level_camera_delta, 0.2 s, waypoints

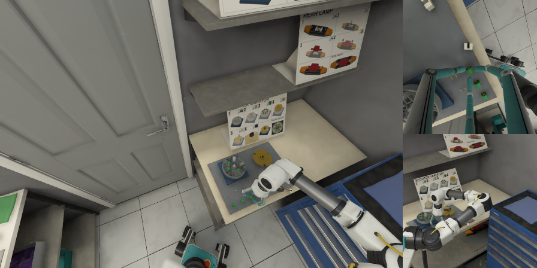R 266 877 205, -1 100 0, -60 0 -80, 26, tips 0 -19 199, 17 10 199, -16 9 199. Base. Camera 921, 0 82 58, 100 1 0

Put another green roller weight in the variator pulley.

R500512500500502500500t500501500i500500500m500500500 B500500500
